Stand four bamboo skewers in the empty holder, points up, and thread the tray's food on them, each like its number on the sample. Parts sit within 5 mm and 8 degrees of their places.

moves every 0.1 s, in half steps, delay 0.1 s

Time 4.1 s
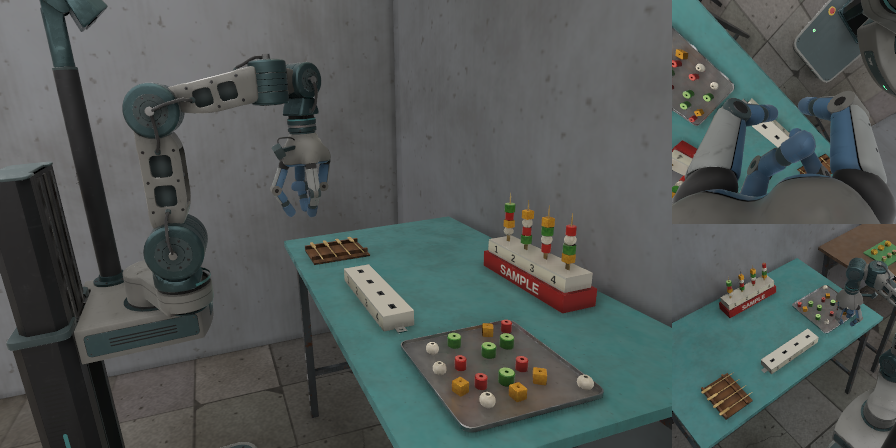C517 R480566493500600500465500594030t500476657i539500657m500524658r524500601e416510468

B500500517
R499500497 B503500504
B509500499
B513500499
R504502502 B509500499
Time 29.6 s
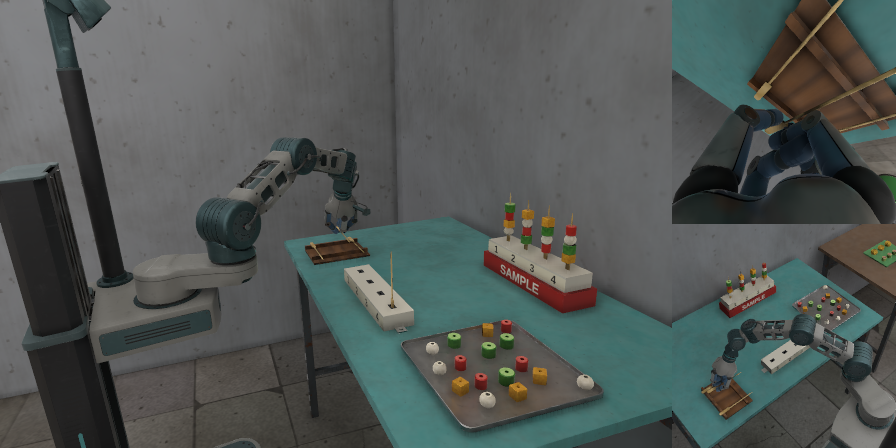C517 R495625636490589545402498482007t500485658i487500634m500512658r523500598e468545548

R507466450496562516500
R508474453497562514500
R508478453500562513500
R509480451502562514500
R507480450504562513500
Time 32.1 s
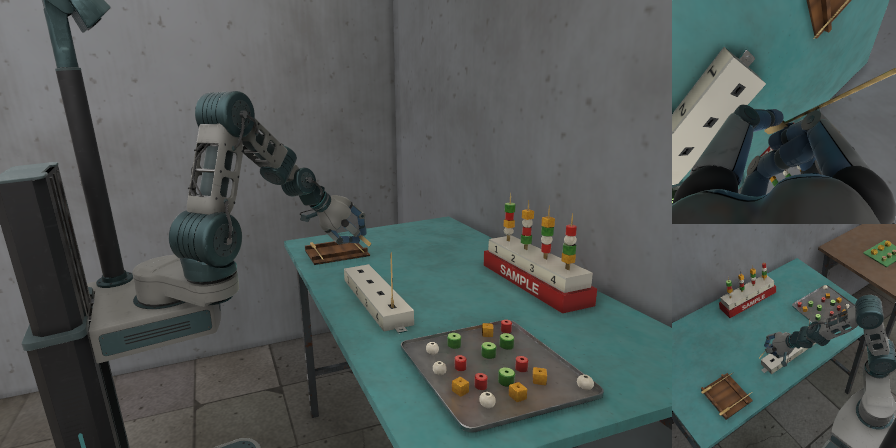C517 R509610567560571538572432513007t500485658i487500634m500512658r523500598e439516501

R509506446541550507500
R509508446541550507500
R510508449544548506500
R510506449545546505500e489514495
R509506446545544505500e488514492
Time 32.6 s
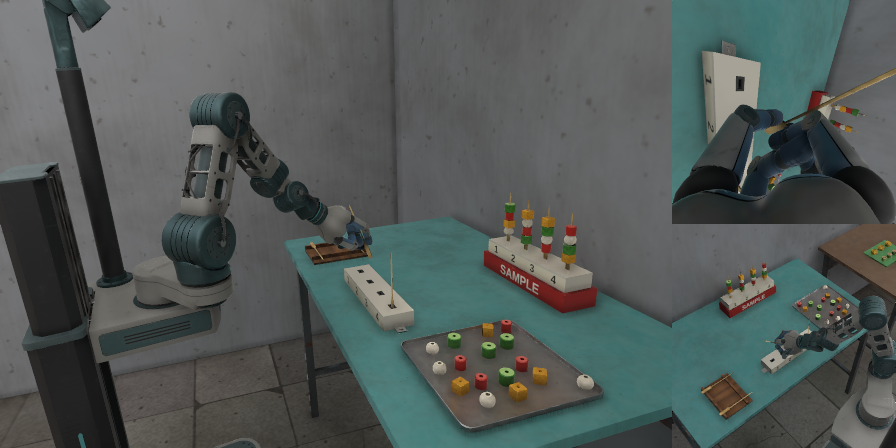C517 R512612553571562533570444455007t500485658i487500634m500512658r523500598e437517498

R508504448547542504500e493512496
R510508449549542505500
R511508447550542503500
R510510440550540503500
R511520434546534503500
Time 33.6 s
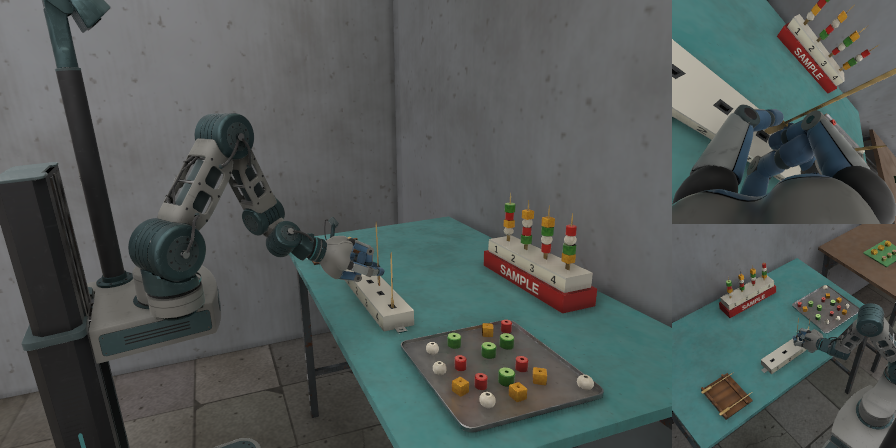C517 R518621525585545525527502404007t500486658i487500634m500512658r523500598e439528498

hold
hold
hold
hold
hold
R502508501499496502500
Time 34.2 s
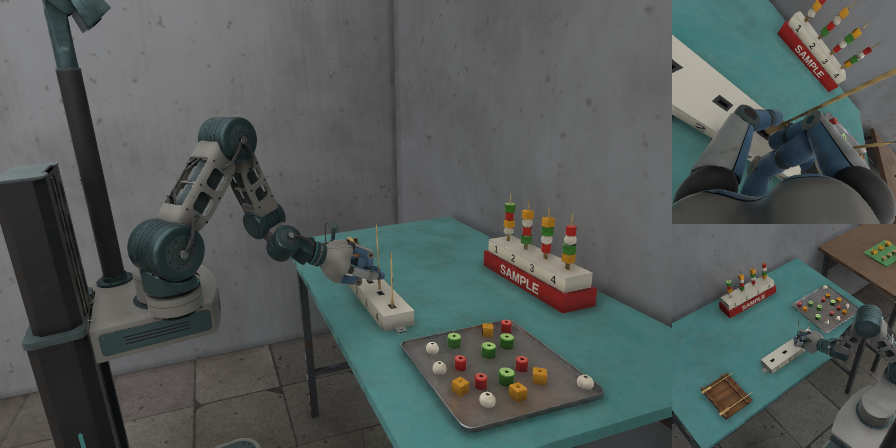C517 R518622524585545525527502404007t500486658i487500634m500512658r523500598e439529499

R502514501499492502500
R503518499
R500520500
R499524502
R500528500
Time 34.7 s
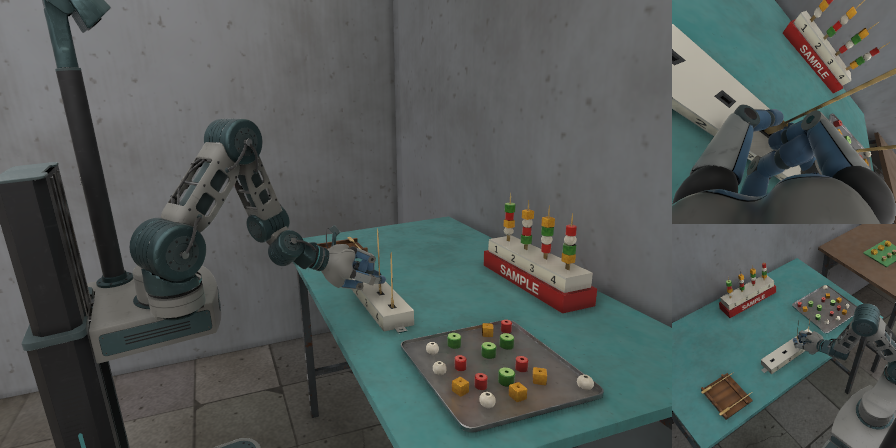C517 R518626524584546528531502405007t500486658i487500634m500512658r523500598e442531499

R500530500
R500530500
R500518500
R500506500
Rt500501499m500499499
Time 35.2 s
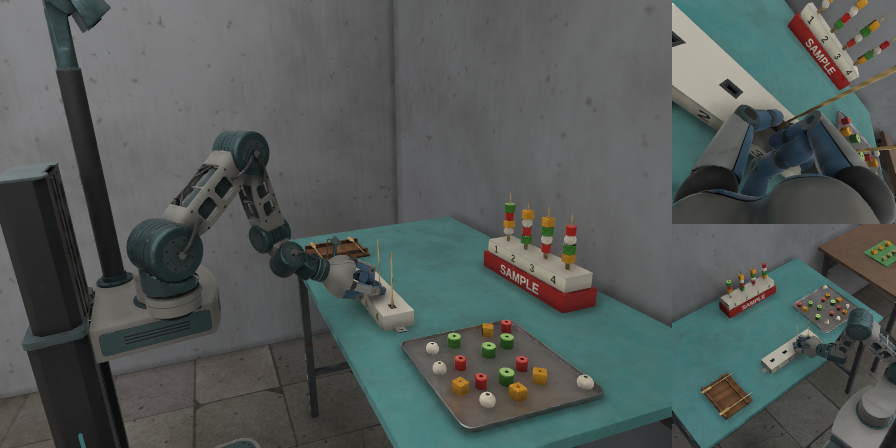C517 R519633524584546528531502405007t500486658i487500634m500512658r523500598e445537503

Rt500501498m500499498
Rt500490498m500507500
Rt500490498m500507500
Rt500490497m500507500
Rt500493501m500507500
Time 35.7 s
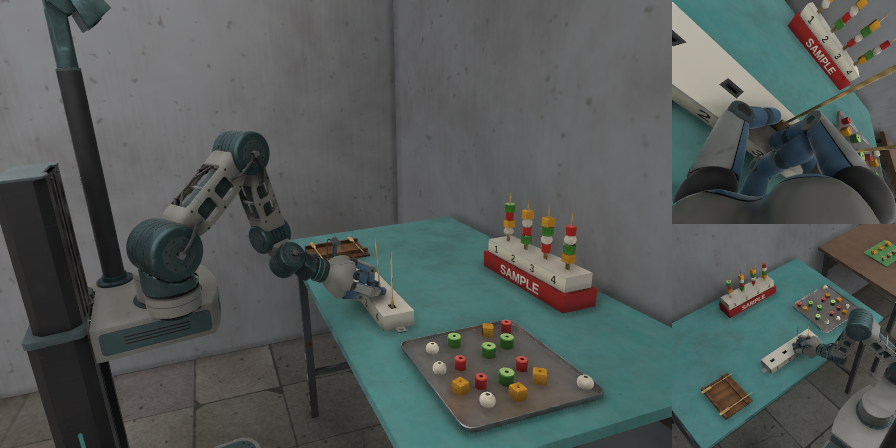C517 R518633524584546528531502405015t500481657i487500634m500515658r523500598e445537503

Rt500498502m500506500
Rt500501503m500504500
Rt500503501
hold
hold
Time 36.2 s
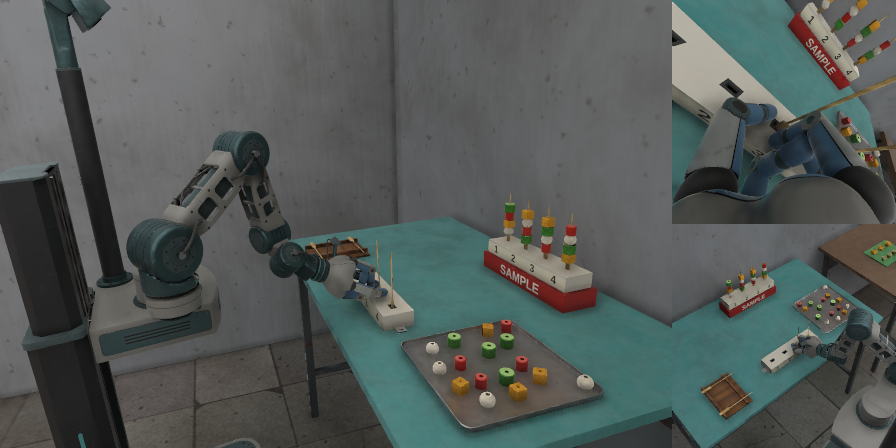C517 R518633524584546528531502405031t500475658i487500634m500524658r523500598e445537503

hold
hold
R479488494
R455474491
R432462506497496501500
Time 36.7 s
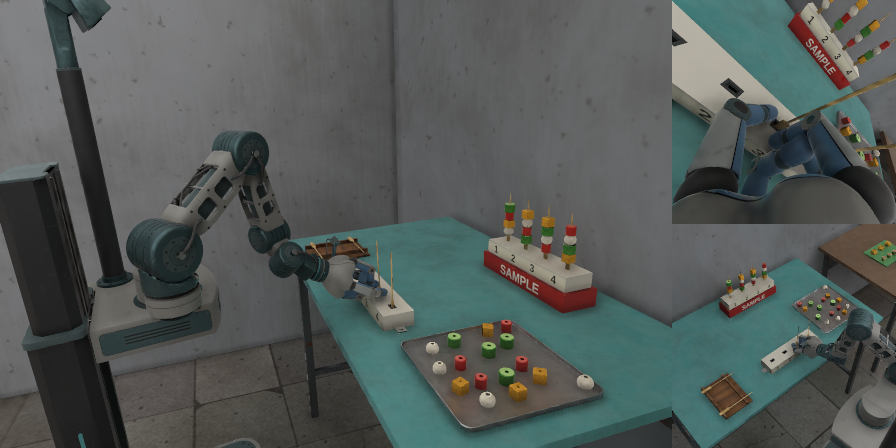C517 R517632524584546528531502405030t500476658i487500634m500524658r523500598e443536502

R425462529489492499500
R440474553472480497500
R463488564457468496500
R482498563448462496500
R488498555449460495500e507474504
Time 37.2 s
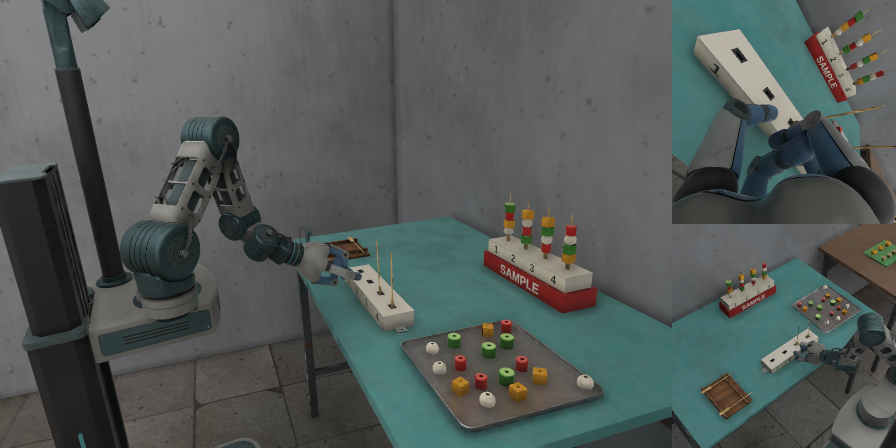C517 R501625533581550531544484412030t500476658i487500634m500524658r523500598e430528503

R486496551452458494500e504476491
R487496547452456494500e506478487
R486498549454454495500e510482494
R486498549454454493500e506484492
R486498549457454492500e507486495
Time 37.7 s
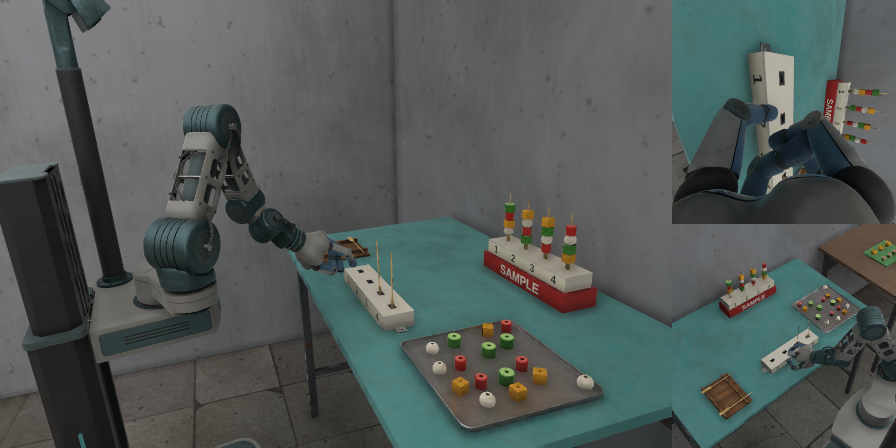C517 R497625546571561536569448450030t500476658i487500634m500524658r523500598e431522503

R486496549457452492500
R488496550458450490500
R486498549460448491500
R485498548462448490500
R487498547462448490500
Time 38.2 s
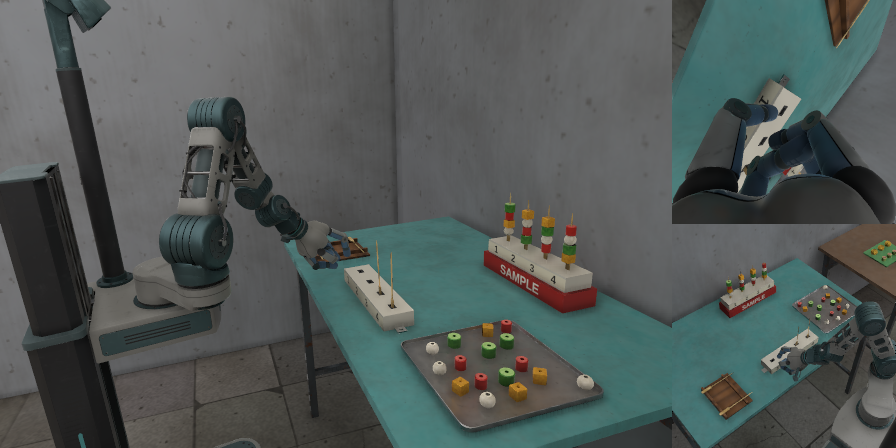C517 R494624558561569539574433501030t500476658i487500634m500524658r523500598e434518503

R488496550465446489500
R486496549468444488500
R486496549468444488500
R486498549471444487500
R486498549472444488500
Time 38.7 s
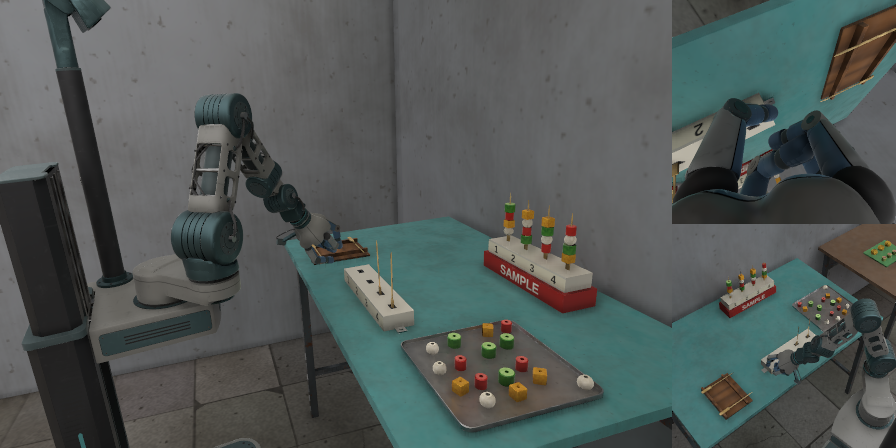C517 R489624573547577543549437560030t500476658i487500634m500524658r523500598e438517506

R487498547473442487500
R487498547475440487500
R487498547476440486500
R486498549479440485500
R486498549480440486500
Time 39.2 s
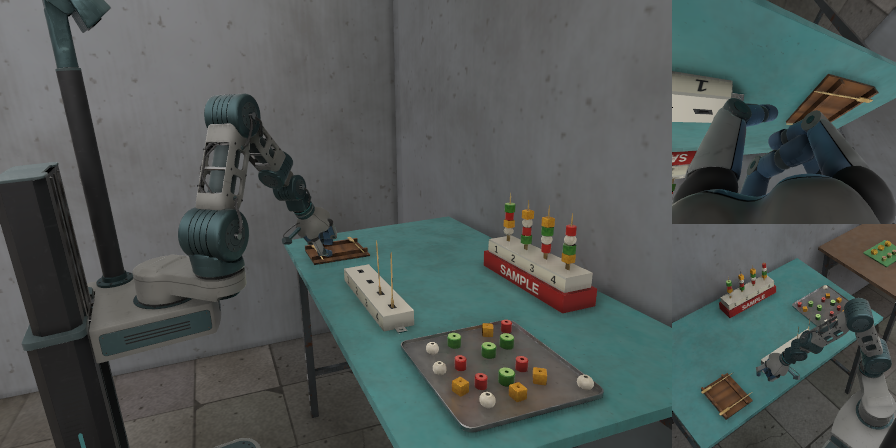C517 R485623586533583545501452588030t500476658i487500634m500524658r523500598e441518511

R489498548482440487500
R487498547485440486500
R486498549487438487500
R486498549488438485500
R486498549489438486500
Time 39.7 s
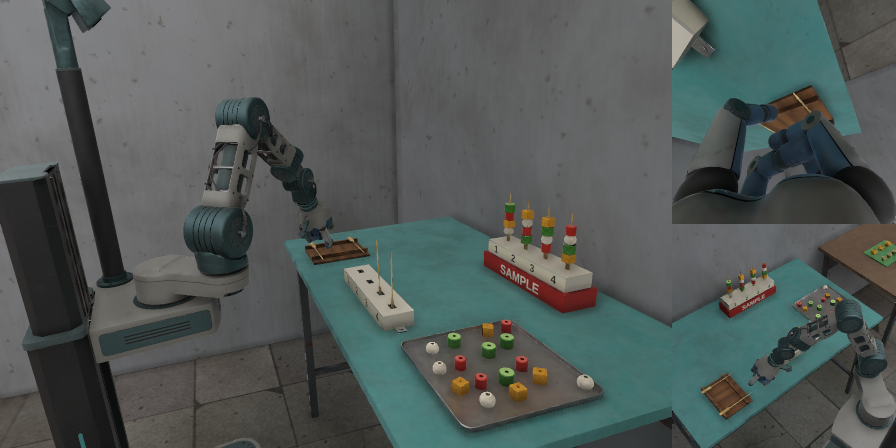C517 R481623599519587546447469579030t500476658i487500634m500524658r523500598e446520519

R486498549492438485500
R489498548494436486500
R487498547496436485500
R487498547498438486500
R486498549498438486500
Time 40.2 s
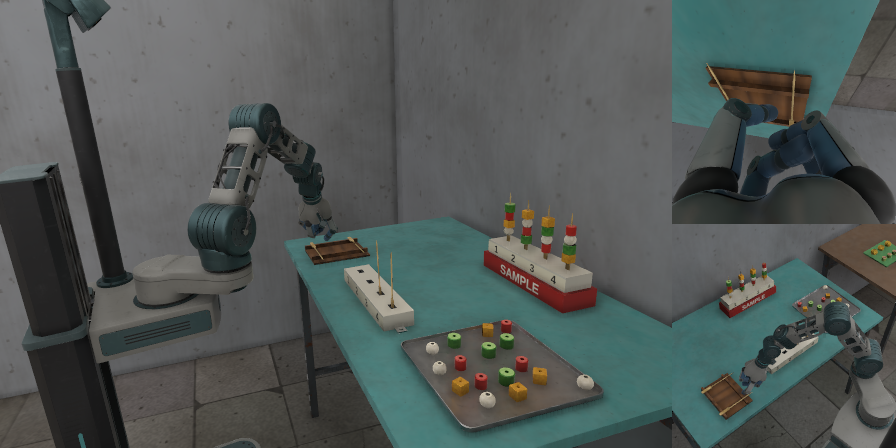C517 R478622612504589546409484538030t500476658i487500634m500524658r523500598e450524528

R487498552501436485500
R486500555503438486500
R484512563505446487500
R482524567504458491500
R485538548503476495500
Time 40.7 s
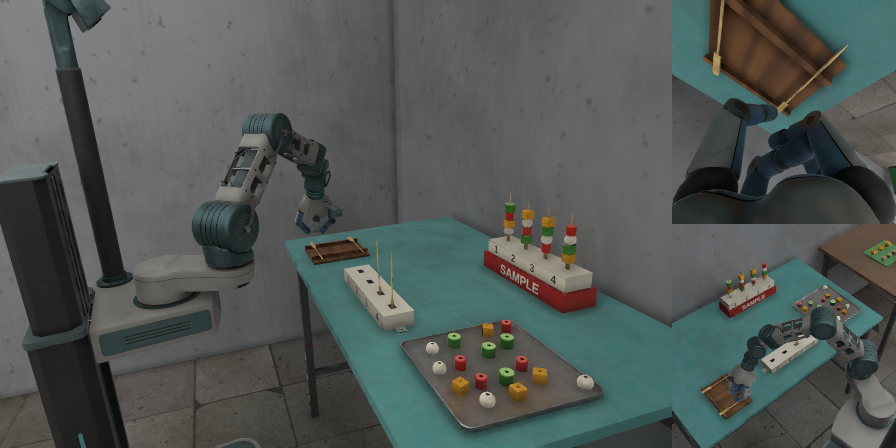C517 R473623626490589545401498483030t500476658i487500634m500524658r523500598e456531539

R493542523
R497526505
hold
R501500498
hold
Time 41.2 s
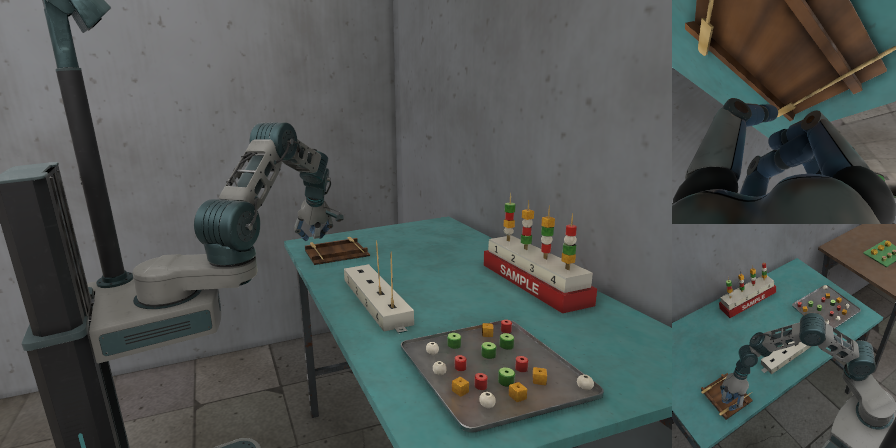C517 R471630633487589545404500472030t500476658i487500634m500524658r523500598e457537547

hold
R500500500
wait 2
R502514501e503514499
R502528501
R502534501502500501500
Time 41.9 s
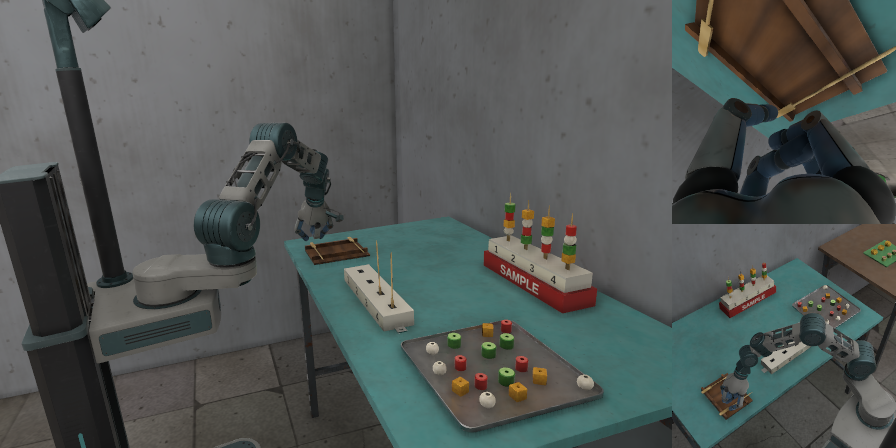C517 R471631633487588545404500473030t500476658i487500633m500524658r523500598e457538547

R499532502
R500530500
R501524498
hold
hold
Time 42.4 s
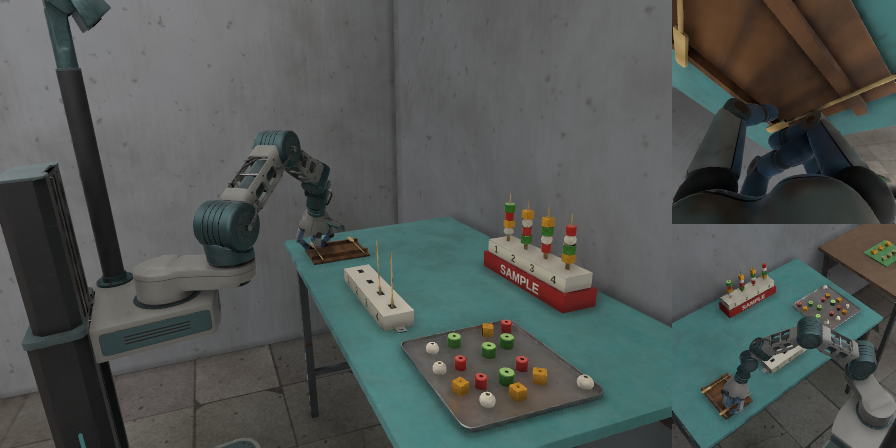C517 R471640633487588546404500473030t500476658i487500633m500524658r523500598e459542549

R498500499
hold
Rt500511500m500492501
hold
hold
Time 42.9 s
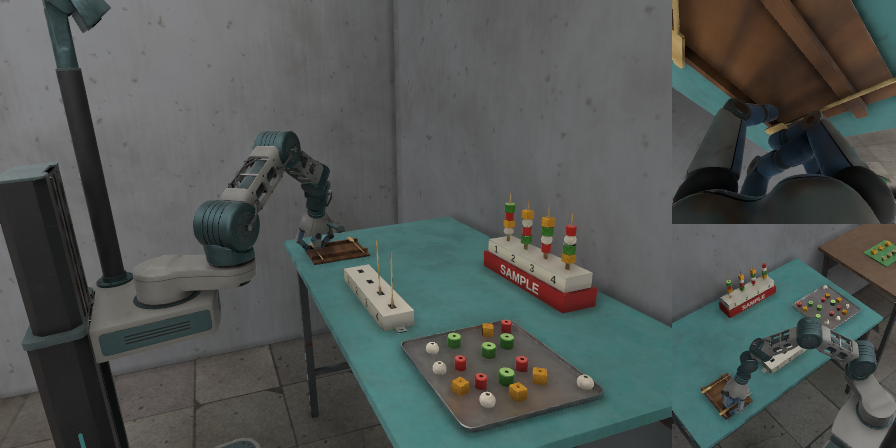C517 R471640633487588546404500473030t500476658i487500633m500524658r523500598e459542549

Rm500492499
hold
hold
Rt500500499m500493497
Rm500491496
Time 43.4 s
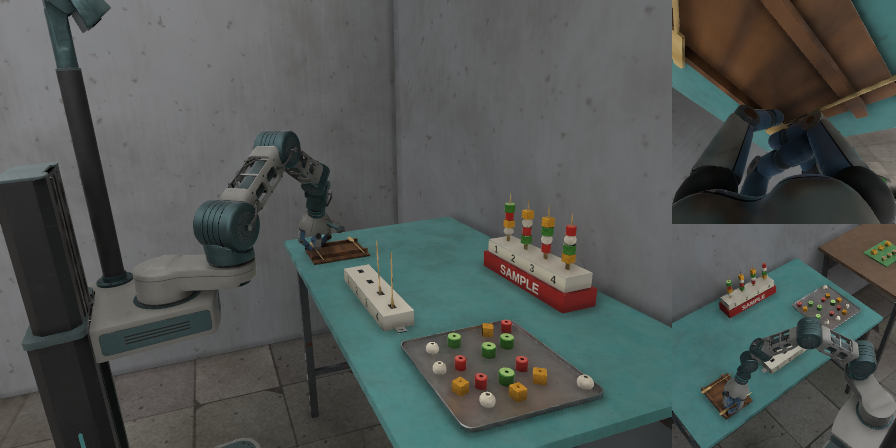C517 R471640633487588546404500473010t500486658i487500633m500514659r523500598e459542549

Rt500502498m500489495
Rt500504498m500490494
Rt500506497
Rt500508497m500492495
hold
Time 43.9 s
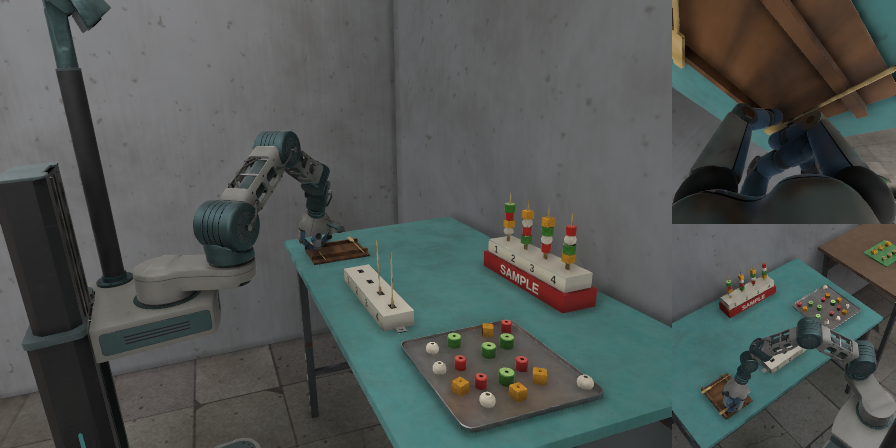C517 R471640633487588546404500473008t500484658i487500633m500511657r523500598e459542549

R500496500
R500474500
R502446496500502500500
R507420486498516504500
R512410472496532507500
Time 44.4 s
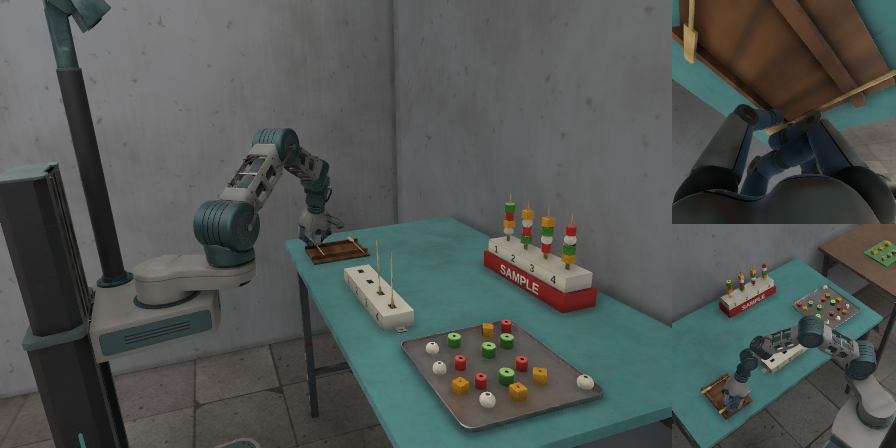C517 R471634633487588546404500473007t500486658i487500634m500512657r523500598e458539547

R515426465496546512500
R514450462495558513500
R516468463496564516500
R514474462499566515500
R515476461502566514500
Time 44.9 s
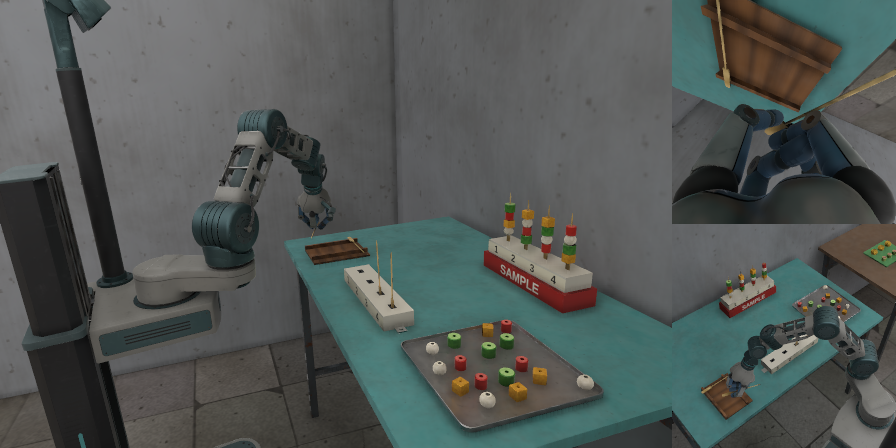C517 R475618624499589546402489517007t500486658i487500633m500512657r523500598e452527535

R517478462504564515500
R517482462505564516500
R518484460506564514500
R516486459509564513500
R517488457512564515500
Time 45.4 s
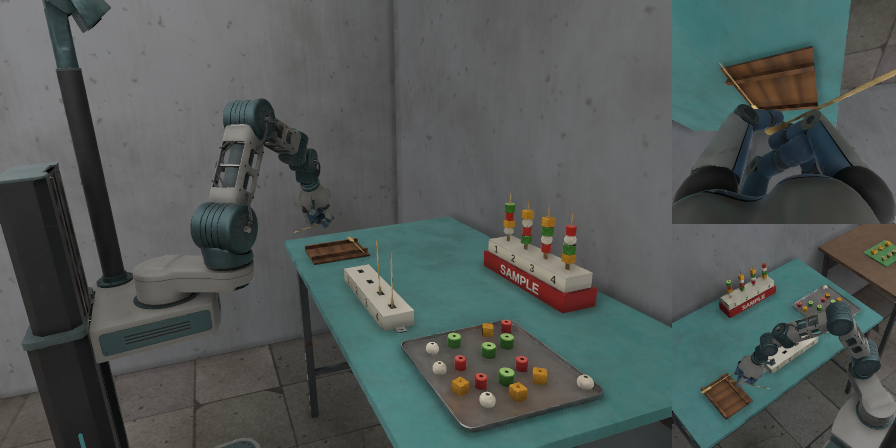C517 R480612614514588546431475568007t500486658i487500633m500512657r523500598e446520526

R517490457514564516500
R517490457515564514500
R519492458516564513500
R519496458518562513500
R517498457522562513500
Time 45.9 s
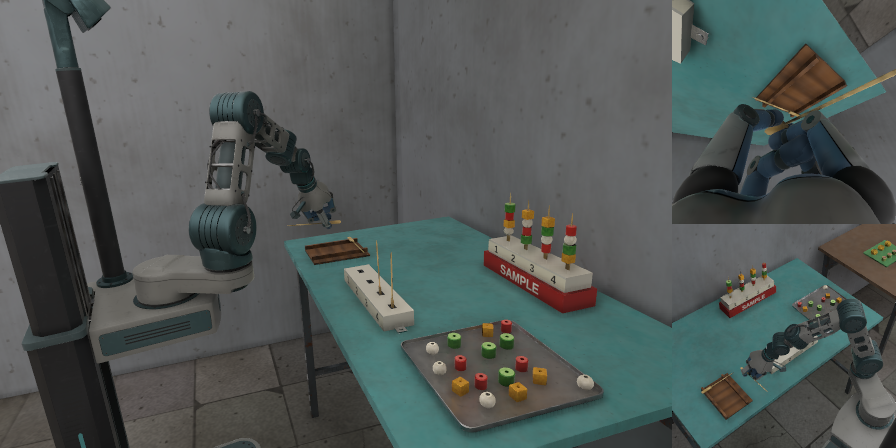C517 R486609602530584545484458589007t500486658i487500633m500512657r523500598e442516517

R517498457525562513500e486496470
R517498457525560513500e488500474
R518502455525558513500
R519504458529558513500
R519504458532558512500
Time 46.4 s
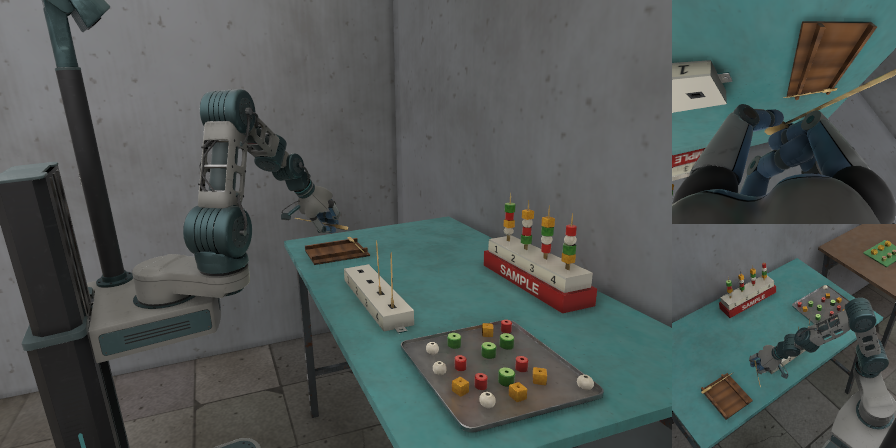C517 R491609591544579542537441572007t500486658i487500633m500512657r523500598e438515511

R518504455532558512500
R518506455533558510500
R519508458536556509500
R519508458538554510500
R517506457540552509500
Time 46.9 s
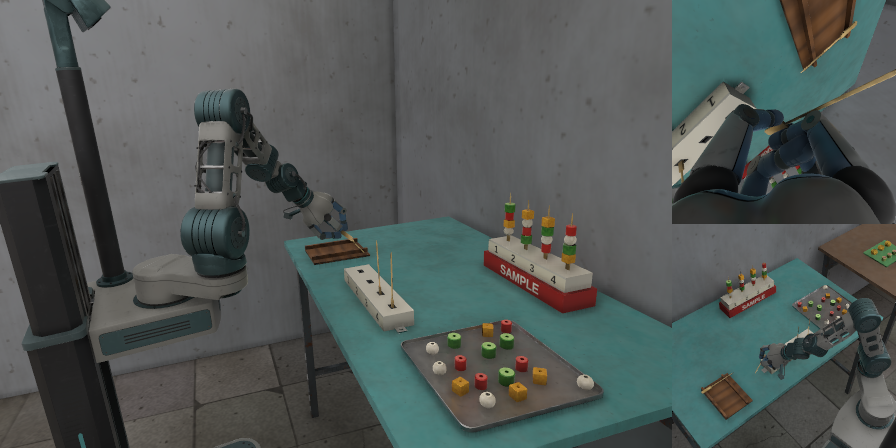C517 R496610579558572538570432522007t500486658i487500633m500512657r523500598e436515508

R517506457543552508500
R517506457543552508500
R520506456546550507500
R520506456546548505500
R519508458546548505500
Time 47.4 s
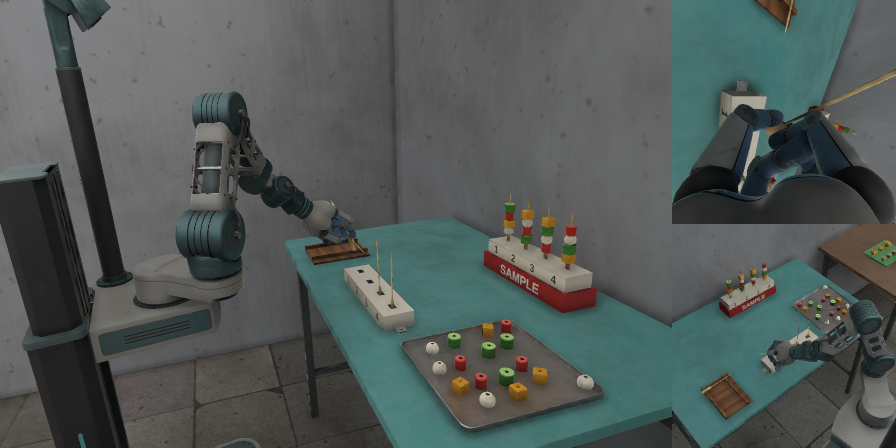C517 R502612568570563535571441462007t500486658i487500633m500512657r523500598e435516508

R519508458548546506500
R519508458551544505500e492522503
R518508455552544504500
R519510454553542502500
R523518449548536502500
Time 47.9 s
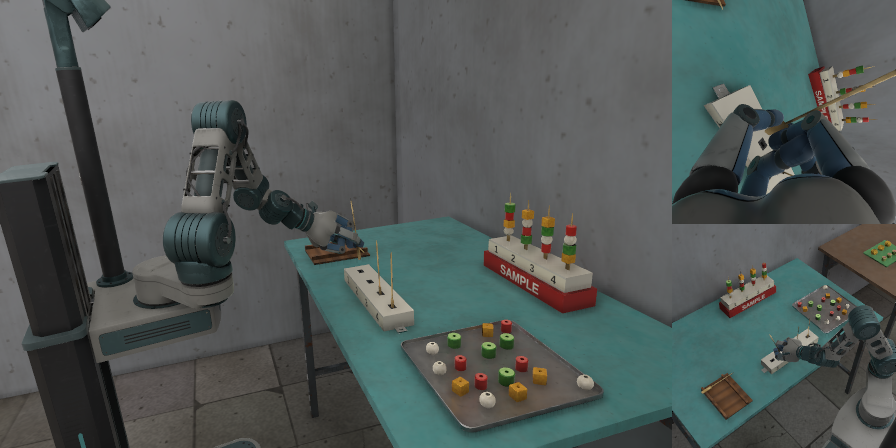C517 R507613556580552529548473416007t500486658i487500633m500512657r523500598e433521510

R527528442544530502500
R520538452529518501500
R512542472511508501500
R505528489
R503510495
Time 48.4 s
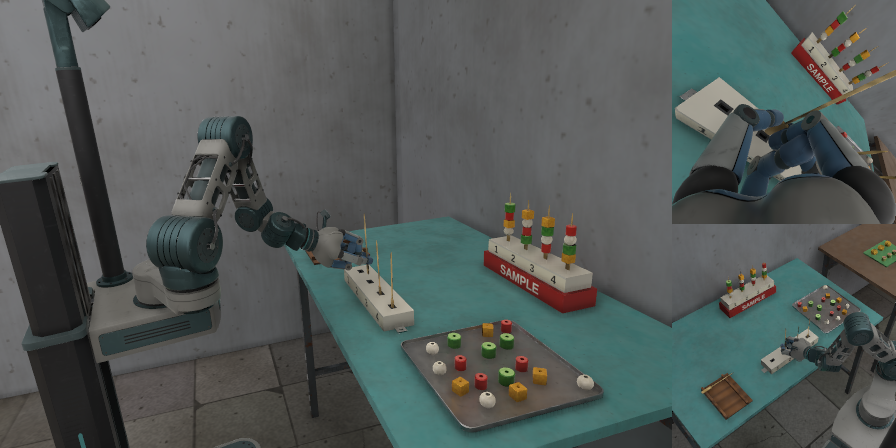C517 R512621544585545526528502404007t500486658i487500633m500512657r523500598e435530513

hold
hold
hold
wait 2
R502508501501496503500
R502516501501492503500
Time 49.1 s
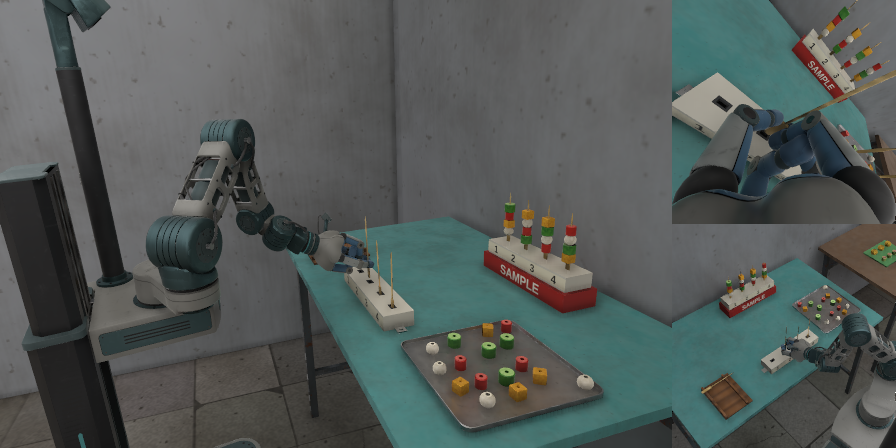C517 R513622544585545525527502404007t500486658i487500633m500512657r523500598e436531513

R503520499501492503500
R503520499
R500522500
R500526500
R500528500
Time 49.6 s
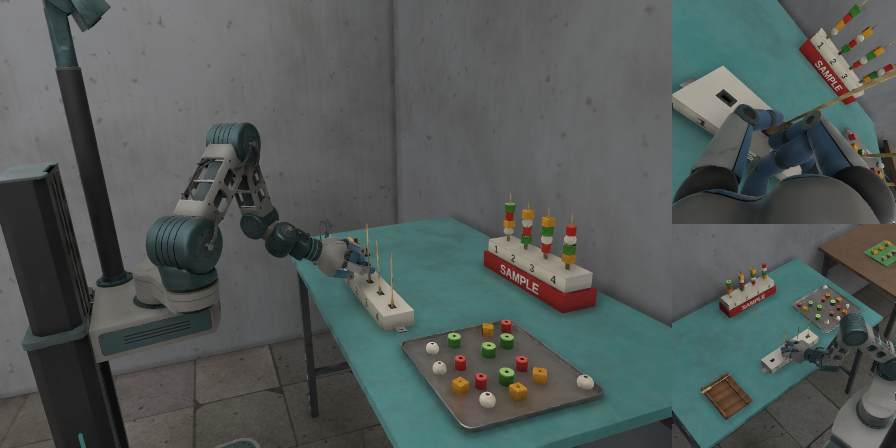C517 R513627544583547529532503405007t500486658i487500633m500512657r523500598e439534515

R500528500
R499518502
hold
hold
hold
